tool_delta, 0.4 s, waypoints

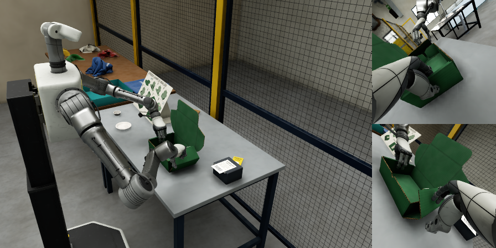R -27 960 1361, 11 96 26, 44 -28 85, 61, tips 12 13 134, 25 90 135, 7 90 135, -11 43 71. L -145 1016 1653, 12 98 -17, -47 21 86, 4, tips 17 -43 133, 24 -64 134, 7 -63 136, -11 -47 61. Base. Camera 1063, 1 48 88, 100 -2 0

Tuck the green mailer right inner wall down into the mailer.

R490505508486515471477t501516499i500492500m500491499r500500497 L503501506501502499496t503473487i499509497m498514492r500501499 B500500500
